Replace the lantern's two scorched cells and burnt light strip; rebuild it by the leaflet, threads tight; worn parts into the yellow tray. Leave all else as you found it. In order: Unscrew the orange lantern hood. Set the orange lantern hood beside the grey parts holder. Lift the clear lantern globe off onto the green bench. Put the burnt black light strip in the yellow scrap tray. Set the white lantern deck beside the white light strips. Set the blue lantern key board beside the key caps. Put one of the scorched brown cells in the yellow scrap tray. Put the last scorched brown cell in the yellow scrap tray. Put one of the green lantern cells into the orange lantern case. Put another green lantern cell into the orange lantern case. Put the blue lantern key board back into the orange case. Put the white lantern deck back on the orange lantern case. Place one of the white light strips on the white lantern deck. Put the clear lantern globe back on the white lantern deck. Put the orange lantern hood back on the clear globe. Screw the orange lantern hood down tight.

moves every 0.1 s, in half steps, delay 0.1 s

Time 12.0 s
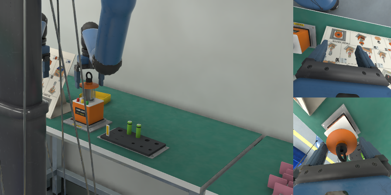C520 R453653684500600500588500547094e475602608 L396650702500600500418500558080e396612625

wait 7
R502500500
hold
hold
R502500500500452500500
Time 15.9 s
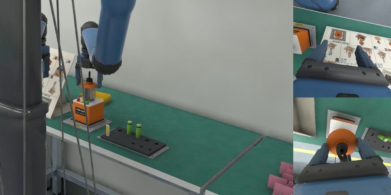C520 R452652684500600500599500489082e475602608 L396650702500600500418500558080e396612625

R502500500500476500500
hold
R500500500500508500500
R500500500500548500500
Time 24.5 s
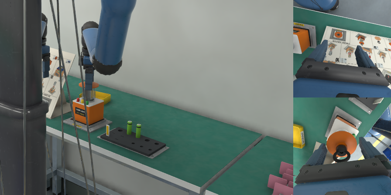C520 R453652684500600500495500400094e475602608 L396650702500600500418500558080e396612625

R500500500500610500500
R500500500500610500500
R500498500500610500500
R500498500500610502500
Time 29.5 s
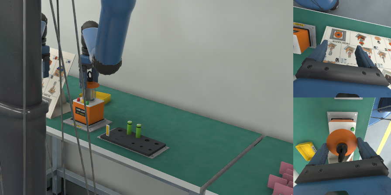C520 R452652685499600501470500405083e475602608 L396650702500600500418500558080e396612625

R504502498498390500500
R504502498498390500500
R504502498498390500500
R504502498500390498500
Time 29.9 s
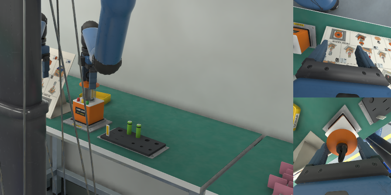C520 R452652685499600500550500414083e475602608 L396650702500600500418500558080e396612625

R504500498500390498500
R504500498500390498500
R504500500500398500511
R504500500498436500500
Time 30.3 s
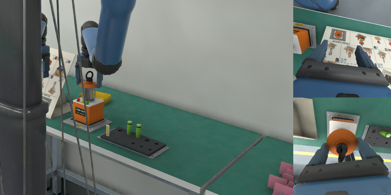C520 R452652684500600500598500480083e475602608 L396650702500600500418500558080e396612625

R502500500500478498500
hold
hold
R502500500
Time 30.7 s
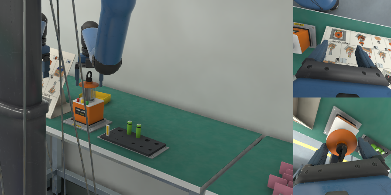C520 R452652684500600500600500509087e475602608 L396650702500600500418500558080e396612625

R500500500500508500500
R500500500500546500500
R500498500500586500500
R500498500500604500500
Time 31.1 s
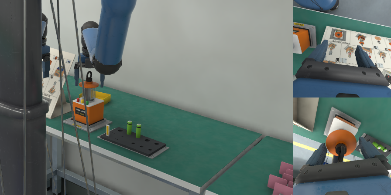C520 R453652684500600500600500493094e475602608 L396650702500600500418500558080e396612625

R500500500500608500500
R500500500500608500500
R500500500500608500500
R500498500500606500500
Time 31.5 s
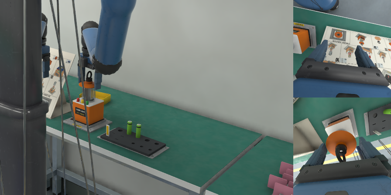C520 R453652684500600500564500423094e475602608 L396650702500600500418500558080e396612625

R500498498500608500500
R500500500500608500500
R500500500500608500500
R500500500500606500500
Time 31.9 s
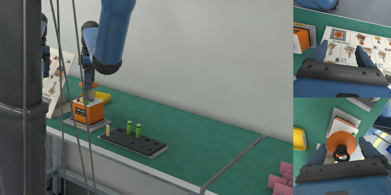C520 R453652684500600500498500400094e475602608 L396650702500600500418500558080e396612625

R500500500500606500500
R500500498500608500500
R500498500500608500500
R500500500500608500500
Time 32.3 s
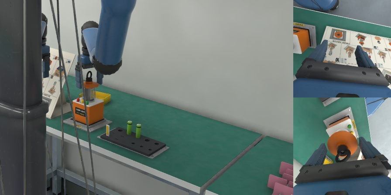C520 R453652684500600500420500440094e475602608 L396650702500600500418500558080e396612625

R500500500500608500500
R500500498500608500500
R500500500500608500500
R500500500500606500500
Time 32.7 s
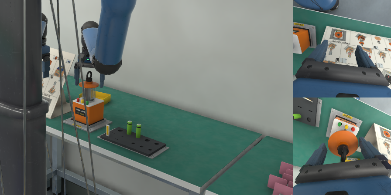C520 R453652684500600500402500518094e475602608 L396650702500600500418500558080e396612625

R500498500500606500500
R500498500500608500500
R500500500502608500500
R500500500502608500500
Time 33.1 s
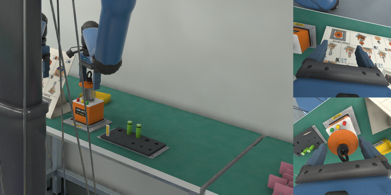C520 R453652684500600500446500584094e475602608 L396650702500600500418500558080e396612625

R500500498500608500500
R500498500500608500500
R500500500500606500500
R500500500500606500500
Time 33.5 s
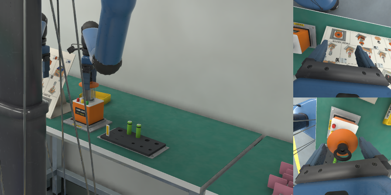C520 R453652684500600500515500599094e475602608 L396650702500600500418500558080e396612625

R500500500500600500500
R500498500500562500500
R500498498500522500500
hold
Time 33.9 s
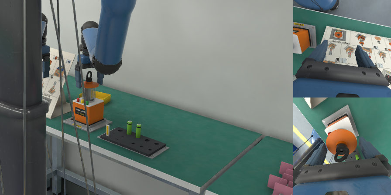C520 R453652684500600500579500561094e475602608 L396650702500600500418500558080e396612625

R500500500500500500479
hold
hold
hold
hold
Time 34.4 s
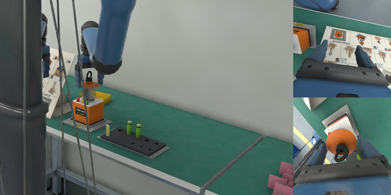C520 R453652684500600500581500559094e475602608 L396650702500600500418500558080e396612625

R500500500
hold
hold
R500500500500454500500
R500500500500408500500
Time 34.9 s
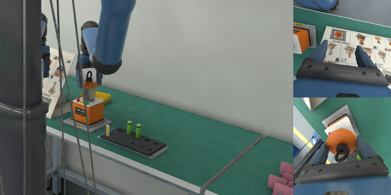C520 R453652684500600500580500559083e475602608 L396650702500600500418500558080e396612625

R500500500500394500500
R500500500500394500500
R500500498500392500500
R500500498498392500500
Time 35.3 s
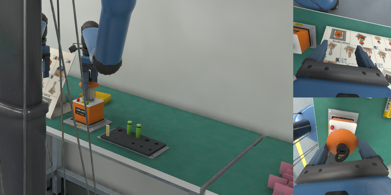C520 R453652685500600500519499598083e475602608 L396650702500600500418500558080e396612625

R500500498498392500500
R500500496498392500500
R500500496500392500500
R500500496498392500500
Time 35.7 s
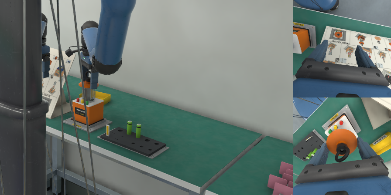C520 R453652685500600501441499581083e475602608 L396650703500600500418500558080e396612625

R500500496498392500500
R503500494498392498500
R503500494498392498500
R502502496498392498500
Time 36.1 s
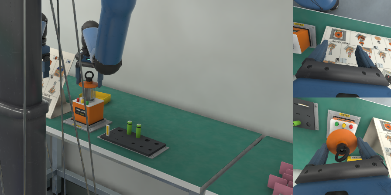C520 R452651685499600501403499522083e475602608 L396650702500600500418500558080e396612625

R502502496498392498500
R502502496500394498500
R502502496500392498500
R502502496500392498500
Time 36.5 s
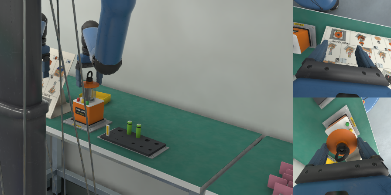C520 R452651685499600500423500436083e475602608 L396650702500600500418500558080e396611625

R502502496500394498500
R504502498500394498500
R504502498498392498500
R504502498498392498500
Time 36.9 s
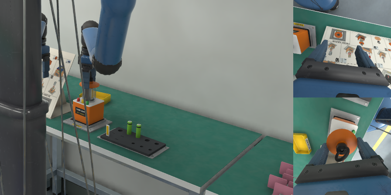C520 R452651684499600501494500400083e475602608 L396650702500600500418500558080e396612625

R504502498500392500500
R504502498500392500500
R504500500500394498500
R504500498498394498500
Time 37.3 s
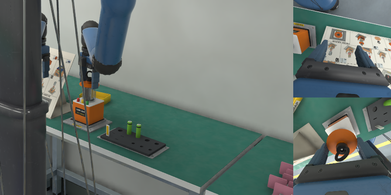C520 R452651684499600500561501421083e475602608 L396650702500600500418500558080e396612625

R502500498498392498500
R502500498500400498500
R502500498500438498500
hold
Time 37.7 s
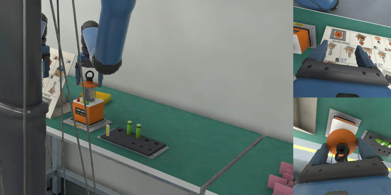C520 R452651685500600500600500498083e475602608 L396650702500600500418500558080e396612625

R502500498498496500500
hold
hold
R502484500
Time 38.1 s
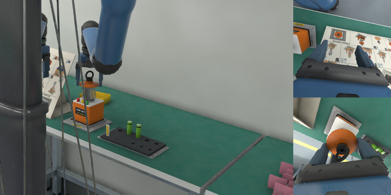C520 R452651684499600500600501508083e475602608 L396650702500600500418500558080e396612625

R502464500
R502442500
R500428500
R498434500502500500500
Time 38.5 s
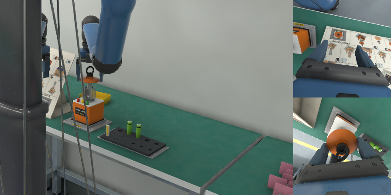C520 R453644684500600500600500508083e475602609 L396650702500600500418500558080e396612625

R498452500504500500500
R498474500
R500490500
hold
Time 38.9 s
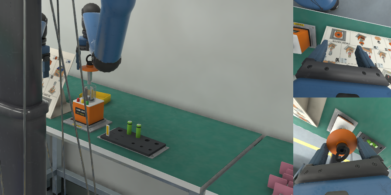C520 R453634684500600502600500508083e474601611 L396650702500600500418500558080e396612625

hold
R524500487506516503500 L523498493
R550502472510532503500 L550496484
R568506458509542505500 L573496477
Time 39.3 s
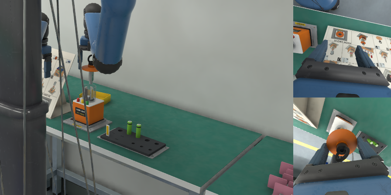C520 R456634683499600504600501500083e475602609 L399650702500600500418500558080e396611625

R576508451505548505500 L588494470
R579512449502550502500 L594494469
R577516449500548502500 L594496471
R574522451498548502500 L594496473
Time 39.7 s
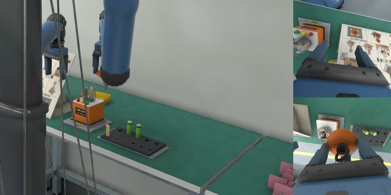C520 R470636673498600509595505469083e483608596 L416649696499600500418499558080e394611622

R574524451494550501500 L594496473
R576524451492550501500 L594496473
R577524449494548499500 L592498473
R575524447494548499500 L588510474
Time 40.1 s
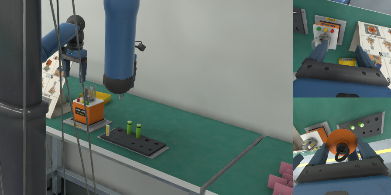C520 R489641661499600505574504432083e487610584 L439648689499600500418499558080e394612626

R575522447492550501500 L575526477
R574522451494550501500 L548538486
R574524451496548500500 L521544494
R572524450498548498500 L506530499
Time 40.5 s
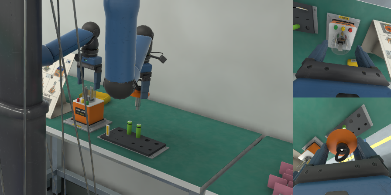C520 R506647649499600501543501410083e488611576 L452654685499600500418499558080e397612630

R570526454498550498500
R561538459498550500500
R550552468498550500500
R533568480500548498500
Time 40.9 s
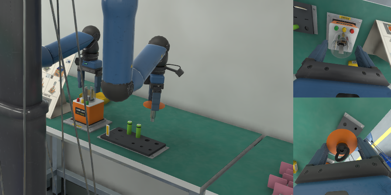C520 R520654640499600500506500400083e486612570 L453657685500600500418500558080e397612629

R520580488500546498500
R509576493500536498500
R504562497500522500500
R500534498500510500500
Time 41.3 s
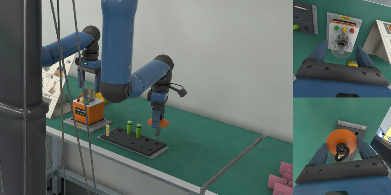C520 R524669637500600500478500403083e485612567 L453657685500600500418500558080e397612629

R500510500
hold
hold
hold
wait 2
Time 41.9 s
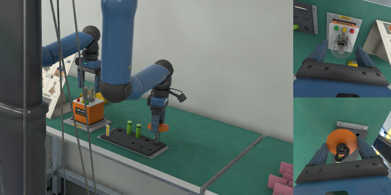C520 R525674637500600500473500404083e485612567 L453657685500600500418500558080e397612629

R498498502 L500498502
hold
R500498500
hold
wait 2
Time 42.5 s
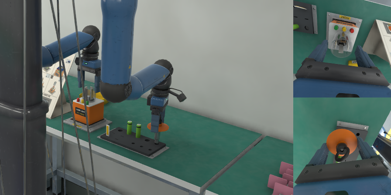C520 R524674637500600500473500404083e485612568 L453656685500600500418500558080e397612630

R500500498 L498502498
R502502496 L498504496500498500500
R502504498 L498506496
R500506500 L500510498
R500508500 L500512500
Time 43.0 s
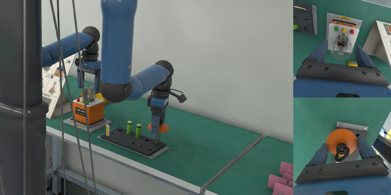C520 R525675637500600500473500404083e485612568 L452658685500600500418500557080e397612629

R500510500 L500510500
R498510500 L500510500
R498510500 L500510500
R500506500 L500508500
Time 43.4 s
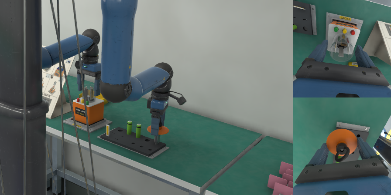C520 R525677637500600500473500404083e485612568 L453660685500600500418500557080e396612629

hold
hold
R500500500500500498511 L500500500500500500475
hold
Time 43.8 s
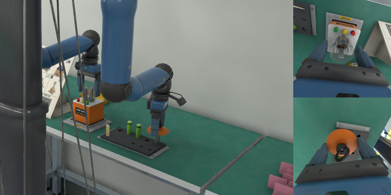C520 R525677637500600500473500404083e485612568 L452661685500600500418500557080e396612629

R500500498500500500500
hold
R500500500
hold
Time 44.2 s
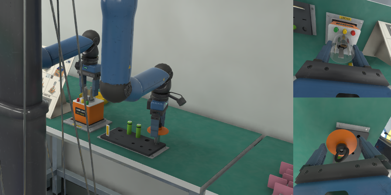C520 R525678637500600500473500404094e485612568 L453661685500600500418500557058e396612629

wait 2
L500472498
L500444498
L500430500
L502428502502502498500
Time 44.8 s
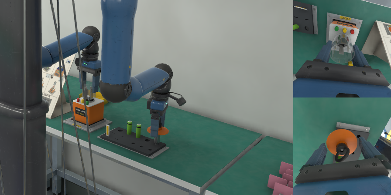C520 R525678637500600500473500404094e485612568 L453655685500600500418500557058e397612629

L513444510504512497500
L528466517504522497500
L541488527502534498500
L551500532500544502500
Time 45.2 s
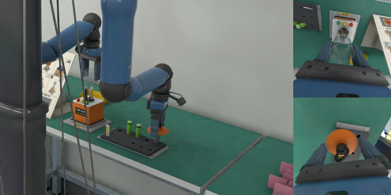C520 R525678637500600500473500404094e485612568 L454644686502600502421500562058e400611633

L554504535498546504500
R500496500 L552506532495546505500
R500472500 L549512530498546504500
R500442500 L545516528500546500500
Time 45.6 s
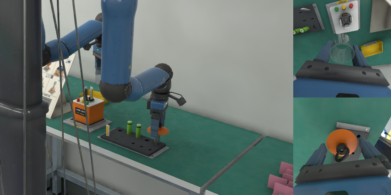C520 R525677637500600500473500404094e485612568 L467644694500600500449500586058e411609642

R498418498 L541524525500546498500
R496410500500500502500 L538534523500546498500
R482426512503502508500 L532542520502546500500
R463452526510506515460 L528548519502546500500
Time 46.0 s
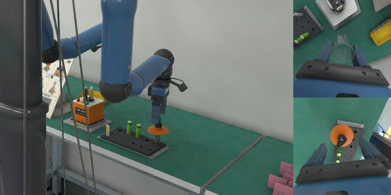C520 R525664637500600500473500404094e485612568 L475649699500600500478500597058e418607648

R437478541517512526460 L528552517500548498500
R417494554522516537460 L526554515500546498500
R404502563523516543460 L524556515500546500500
R397502566523516545460 L524556517500546500500
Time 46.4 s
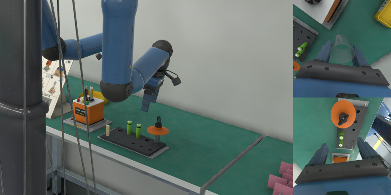C520 R512655645482598512465506406077e486612568 L482661703500600500518500598058e422605651

R397500566523516547467 L522554515502546498500
R400498564523516547500 L521554513502544498500
R400498564522516549500 L517554510500532500500
R400498564520514549500 L511554507500518500500
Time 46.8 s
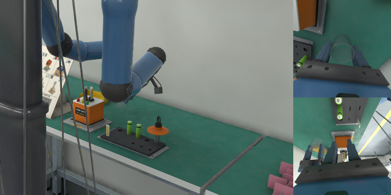C520 R490655660454583531452507412030e486612568 L488674707500600500550500586058e427602655

R404506563517512544500 L506550503
R410518560514510536500 L502542500
R430526548510506521500 L500526502
R450528534 L498512500500500500522
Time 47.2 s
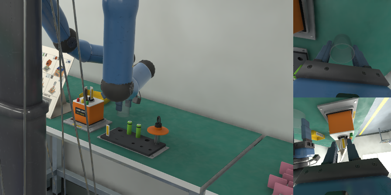C520 R469657674434560545444500417030e487612570 L489685707500600500557500582058e432598659

R474520519 L500504500
hold
hold
hold
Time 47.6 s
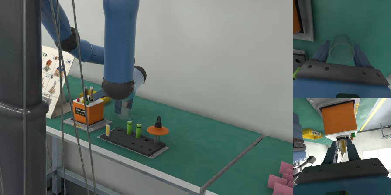C520 R462661678433557547443500418030e487611574 L489687708500600500557500582068e433598660

hold
hold
hold
R483508510 L498472500
R470516519 L498444500
